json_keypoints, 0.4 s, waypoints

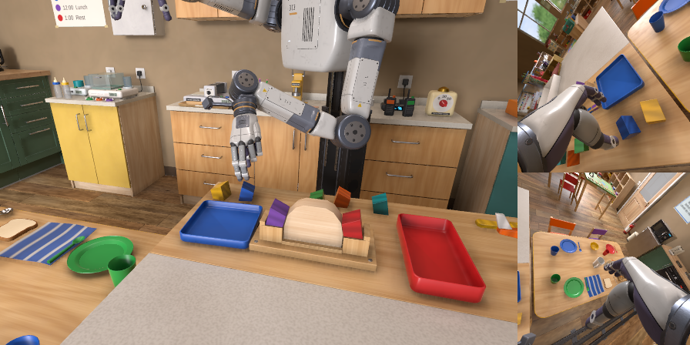R 625 7 458, 0 0 -100, 100 0 0, 96, tips 15 -12 123, 21 106 124, 4 106 125, -13 107 122, -28 104 102. L 461 199 93, -13 11 -99, -62 -79 -1, 74, tips 15 -2 124, 24 -91 126, 6 -91 125, -10 -40 66, -22 -39 60. Base. Camera 846 866 400, -50 -78 -38, -84 54 0
{"right": {"points": [625.0, 6.7, 578.2, 566.9, 6.7, 458.3, 682.9, 6.8, 458.2], "thumb": [14.9, -12.0, 123.1], "index": [21.1, 105.6, 124.2], "middle": [3.9, 106.3, 125.3], "ring": [-12.6, 106.7, 121.6], "little": [-28.2, 104.3, 102.2]}, "left": {"points": [476.5, 186.2, 210.9, 431.7, 162.6, 92.4, 490.0, 236.4, 93.0], "thumb": [14.7, -2.2, 124.4], "index": [23.9, -91.2, 125.5], "middle": [6.5, -91.4, 125.4], "ring": [-9.7, -40.5, 65.7], "little": [-21.5, -39.2, 59.7]}, "base": [0.0, 0.0, 0.000]}

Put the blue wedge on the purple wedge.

{"right": {"points": [625.0, 6.9, 577.6, 566.9, 7.0, 457.7, 682.9, 7.1, 457.6]}, "left": {"points": [472.2, 168.7, 192.2, 426.6, 144.8, 73.9, 485.0, 219.3, 74.2], "thumb": [14.7, -1.6, 124.5], "index": [23.9, -91.4, 125.5], "middle": [6.5, -91.6, 125.4], "ring": [-9.7, -40.5, 64.8], "little": [-21.4, -39.2, 59.8]}, "base": [0.2, -0.3, 0.000]}
